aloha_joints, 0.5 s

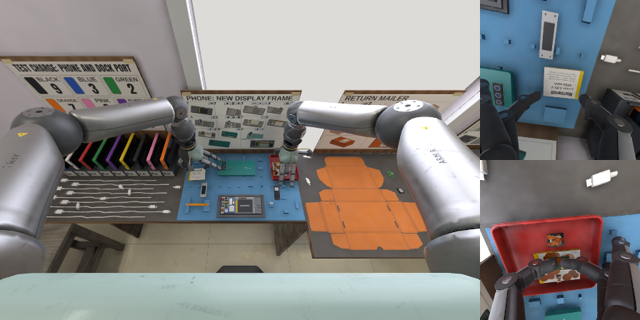R joints 82 22 -116 65 -64 8 -44, 590 -199 13, -7 0 -100, -100 0 7, 3, tips 0 -12 129, 23 86 142, 0 8 131, -23 78 145. L joints 80 29 -102 78 -71 -5 54, 574 191 49, 0 0 -100, -10 100 0, 61, tips 0 40 145, 23 -103 129, 0 -38 147, -23 -103 129. Torso joints 805. Base. Head 0 54. Camera 130 0 720, 59 0 -81, 0 -100 0
[1.393, 0.511, -1.785, 1.356, -1.242, -0.089, 0.944, 0.48, 0.000, 0.040, 0.145, 0.023, -0.103, 0.129, 0.000, -0.038, 0.147, -0.023, -0.103, 0.129, 1.433, 0.377, -2.018, 1.127, -1.113, 0.137, -0.771, 0.02, 0.000, -0.012, 0.129, 0.023, 0.086, 0.142, 0.000, 0.008, 0.131, -0.023, 0.078, 0.145, 0.805, 0.000, 0.000, 0.000, -0.001, 0.941]

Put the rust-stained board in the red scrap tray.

[1.393, 0.511, -1.785, 1.356, -1.242, -0.089, 0.944, 0.48, 0.000, 0.040, 0.145, 0.023, -0.103, 0.128, 0.000, -0.039, 0.146, -0.023, -0.102, 0.129, 1.432, 0.377, -2.018, 1.129, -1.113, 0.135, -0.769, 0.05, 0.000, -0.014, 0.129, 0.023, 0.086, 0.142, 0.000, 0.010, 0.131, -0.023, 0.077, 0.145, 0.805, 0.000, 0.000, 0.000, 0.002, 0.941]
